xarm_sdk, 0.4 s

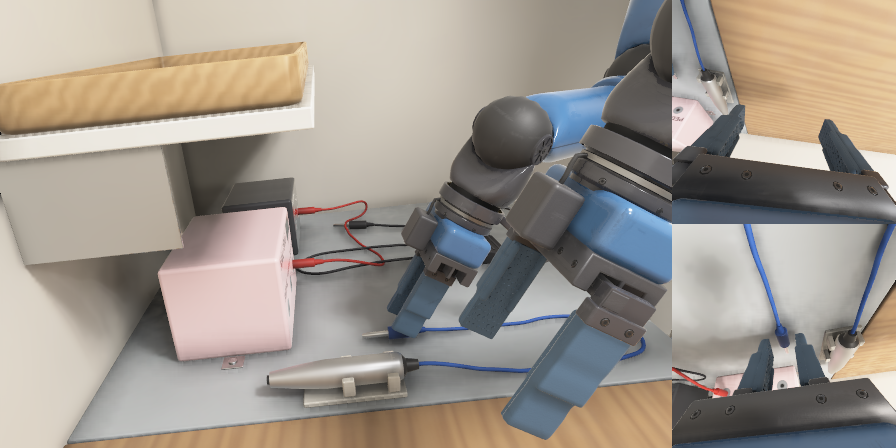R 568 93 29, 52 1 -85, -2 100 0, 30. L 530 320 124, 53 0 -85, 0 100 0, 94. Camera 626 612 336, 1 -94 -35, -99 2 -10
right.set_servo_cartesian([567.8, 92.7, 29.5, 179.8, 31.6, -179.0])
right.set_gripper_position(271)
left.set_servo_cartesian([529.7, 319.7, 123.8, 179.7, 32.0, 179.7])
left.set_gripper_position(850)

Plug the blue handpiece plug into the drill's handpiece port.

right.set_servo_cartesian([568.0, 92.7, 19.5, 179.7, 31.6, -179.1])
left.set_servo_cartesian([529.6, 319.9, 123.9, 179.7, 32.0, 179.7])
